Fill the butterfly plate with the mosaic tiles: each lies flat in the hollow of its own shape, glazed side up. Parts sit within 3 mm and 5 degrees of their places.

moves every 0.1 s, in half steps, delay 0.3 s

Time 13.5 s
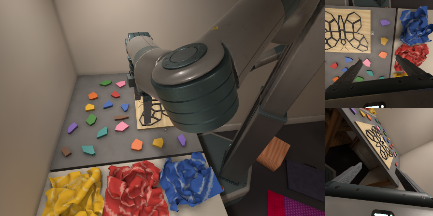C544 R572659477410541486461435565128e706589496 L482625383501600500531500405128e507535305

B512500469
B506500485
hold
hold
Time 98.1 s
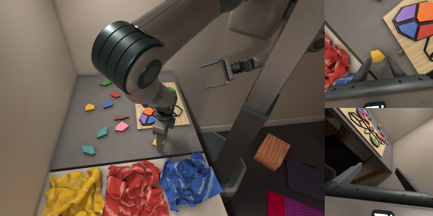C544 R572659490409541504474435571128e707589483 L507672373500600500534500594064e486538324

L502498501500500500481
hold
hold
hold
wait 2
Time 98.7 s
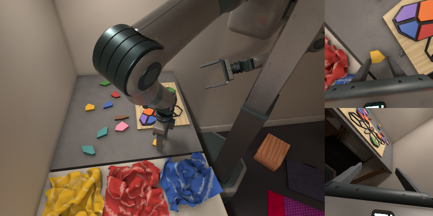C544 R572659490409541504474434571128e707589483 L507673373500600500534500594064e486540324

hold
hold
L500498500500500500493
L500498500500500500504
hold
L501498503
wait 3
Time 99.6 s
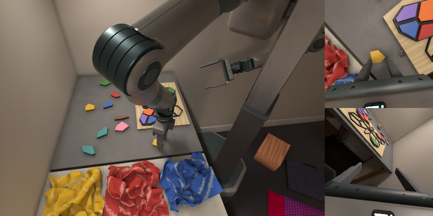C544 R572659490409541504474434571128e707589483 L507673373500600500534500594051e486540324

hold
L502476501
L500456504500498500500
L499438521500480500500
L496436545500458500500
L489450575500430500500
L487470598500408500500
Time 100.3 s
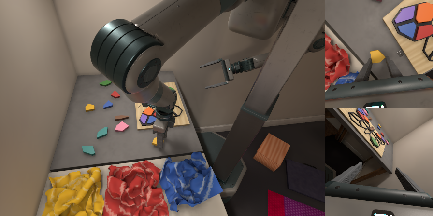C544 R572658490409541504474434571128e707589483 L507669373500600500533500594051e486538324

L483488613500394500500
L483496620500388500500
L482498621500386500500e483586556
L484498622499386502500
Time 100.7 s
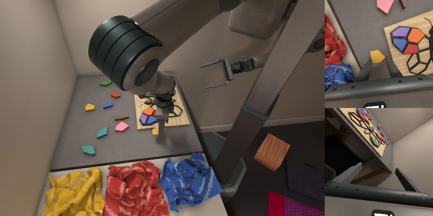C544 R573659490409541504474435571128e707589483 L505662385500600500495500600051e484537325

L484496622499386502500
L485498620500386500500
L483498620500386500500
L484498618500388500500
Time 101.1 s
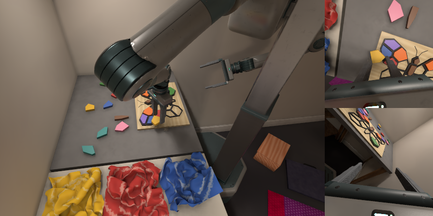C544 R572658490409541504474435571128e707589483 L502662404500600500437500577051e482550332

L486498606500398500500
L489502592500414500500
L492510567499436502500
L496516545499456502500
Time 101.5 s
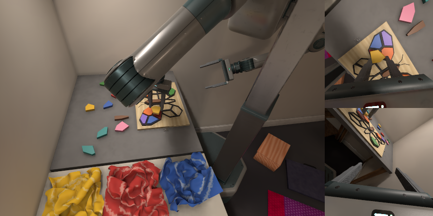C544 R572659491409541504474435571128e707589483 L499662423501600500403500525051e482565344

L499518525501474503500
L501514513502486501500
L500510506
L501504503
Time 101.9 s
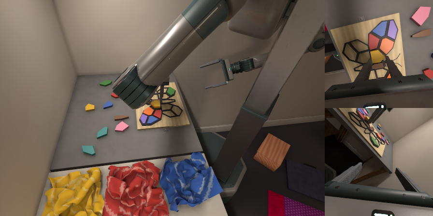C544 R572659491409541504474435571128e707589483 L497664434500600500401500489051e483576353

hold
hold
L503508499
L501518496
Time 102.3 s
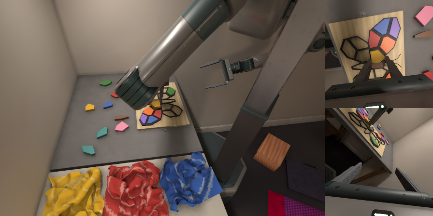C544 R572659491409541504474435571128e707589483 L497665435500600500401500485051e484578354

L501526496
L501524498
hold
L502506501
hold
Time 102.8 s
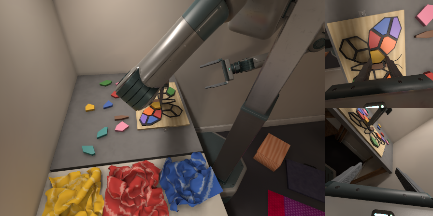C544 R572659491409541504474435571128e707589483 L497668435500600500401500485051e485579354

L502502501500498500500
hold
hold
hold
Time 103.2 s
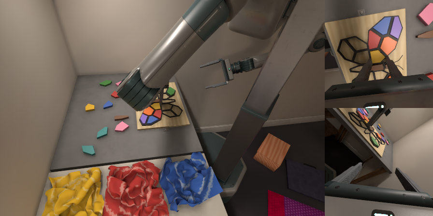C544 R572659491409541504474435571128e707589483 L497670435500600500401500485051e485580354

L502502501500500500510
L502502501500500500505
hold
hold
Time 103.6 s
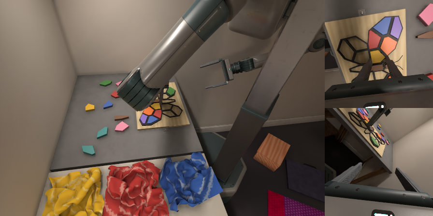C544 R572659491409541504474435571128e707589483 L497670435500600500401500485051e485580355

hold
hold
L500490500
L500472500
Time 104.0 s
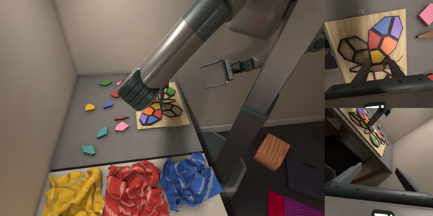C544 R572659491409541504474435571128e707589483 L497670435500600500401500485056e485580355

L487460500500496500500
L462460499500488500500
L426472498500478500513
L391484500500468500500
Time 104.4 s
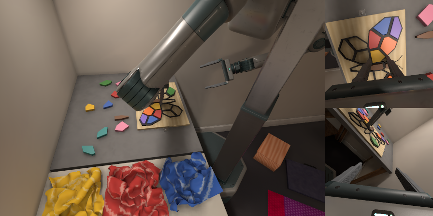C544 R572659491409541504474435571128e707589483 L497668435500600500401500485056e485580354

L367492501500462500500e471468502
L353496500500458500500e471472508
L348498501502456501500e473478515
L348498501502454501500
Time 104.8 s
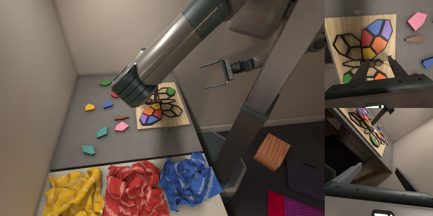C544 R572659491409541504474435571128e707589483 L485664435500600500404500473069e482575353

L348496501501454503500
L350496501499456502500
L359504500499458502500
L376514500499464502500
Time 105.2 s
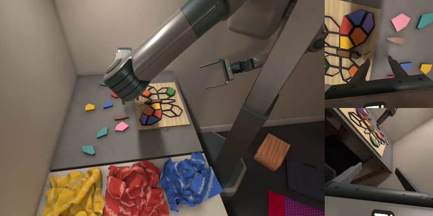C544 R572659491409541504474435571128e707589483 L461664435501600500413501450069e478571355

L404522500499472502500
L434526501499480502500
L461522500
L481516499501494503500
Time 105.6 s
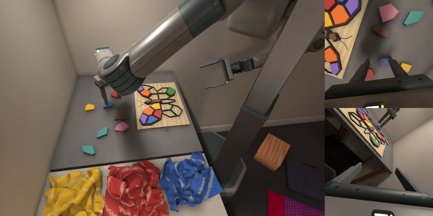C544 R572659491409541504474435571128e707589483 L438665435501600500427501432069e474572362

hold
hold
hold
hold
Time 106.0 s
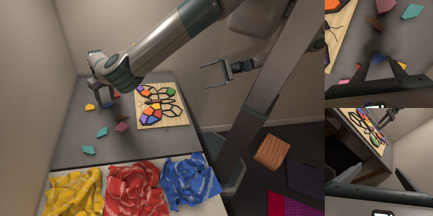C544 R572659491409541504474435571128e707589483 L431669435501600500432501427069e473574367

L501508498
L499518497500498500500
L499522497
L501516498
L501508498
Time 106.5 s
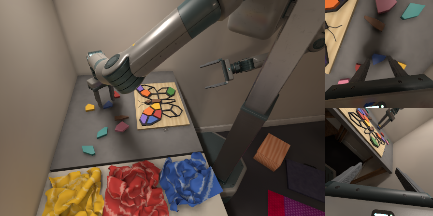C544 R572659491409541504474435571128e707589483 L431669435500600500432500427069e474574367

hold
hold
L502498501500500500481
hold
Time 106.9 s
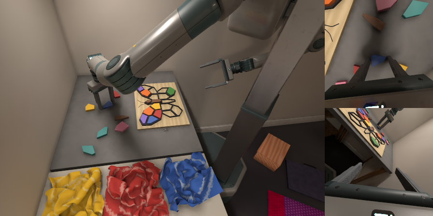C544 R572659491409541504474435571128e707589483 L431673434501600500433501426069e474576368

hold
hold
hold
L503496499499500502493
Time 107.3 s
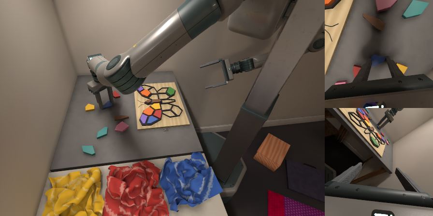C544 R572659491409541504474435571128e707589483 L430673434501600500433501426056e474576368

L503496499499500502504
hold
hold
L502498501
hold
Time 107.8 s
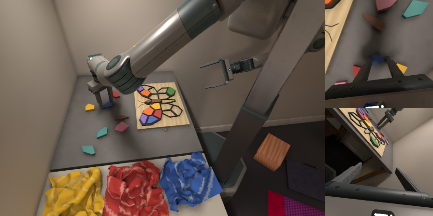C544 R572659491409541504474435571128e707589483 L430673434500600500433500426056e474576368

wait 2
L502476501
L506454502500504500500
L522436517500518500500
L545434534500536500500
L576450560501560498500
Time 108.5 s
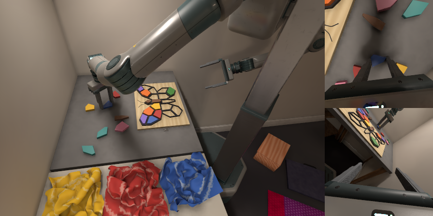C544 R572659491409541504474435571128e707589483 L431673435500600500433500426056e474576368

L598470580500580500500
L613486592498592499500
L619494598500598500500e490516554
L621496599501598498500
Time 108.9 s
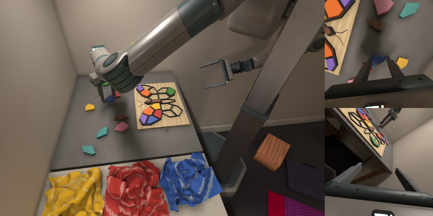C544 R572659490409541504474435571128e707589483 L436663439500600500422500438056e473572366

L622496597501600498500
L622496597501600498500
L620498596500598500500
L607500585500586500500
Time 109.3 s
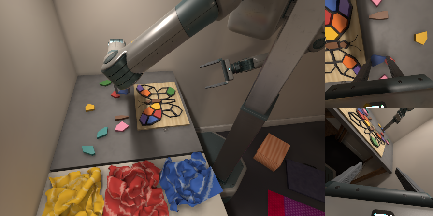C544 R572659491409541504474435571128e707589483 L454662454500600500401500486056e472575374

L590502572500574500500
L566510552500554500500
L546516537500538500500
L529518519500522500500
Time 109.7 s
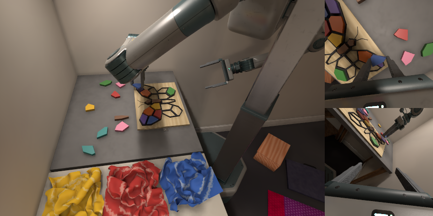C544 R572659491409541504474435571128e707589483 L473662469500600500408500539056e471579386

L515514510
L507508503
hold
hold
